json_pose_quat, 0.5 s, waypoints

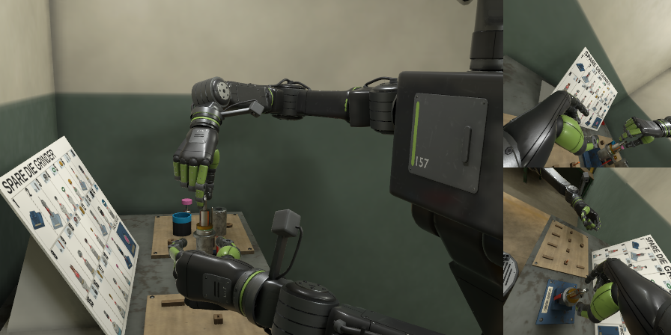R 435 -268 163, -1 -1 -100, 51 86 -1, 24, tips 15 19 124, 16 74 125, 6 43 74, -9 40 66, -21 39 59. L 498 -26 162, -18 -98 0, -98 18 0, 25, tips 15 -19 124, 15 -74 125, 7 -43 74, -10 -40 66, -21 -39 59. Base. Camera 651 616 415, -33 -92 -20, -94 33 2
{"right": {"position": [0.435, -0.268, 0.163], "rotation": [0.006, -0.265, -0.964, 0.005], "gripper": 0.024, "thumb": [0.015, 0.019, 0.124], "index": [0.016, 0.074, 0.125], "middle": [0.006, 0.043, 0.074], "ring": [-0.009, 0.040, 0.066], "little": [-0.021, 0.039, 0.059]}, "left": {"position": [0.498, -0.026, 0.162], "rotation": [0.545, 0.452, -0.543, 0.452], "gripper": 0.025, "thumb": [0.015, -0.019, 0.124], "index": [0.015, -0.074, 0.125], "middle": [0.007, -0.043, 0.074], "ring": [-0.010, -0.040, 0.066], "little": [-0.021, -0.039, 0.059]}, "base": [0.000, 0.000, 0.000]}

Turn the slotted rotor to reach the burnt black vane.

{"right": {"position": [0.435, -0.267, 0.164], "rotation": [0.004, -0.539, -0.842, 0.001], "gripper": 0.025, "ring": [-0.010, 0.040, 0.066]}, "left": {"position": [0.499, -0.026, 0.162], "gripper": 0.024, "index": [0.015, -0.075, 0.126]}}
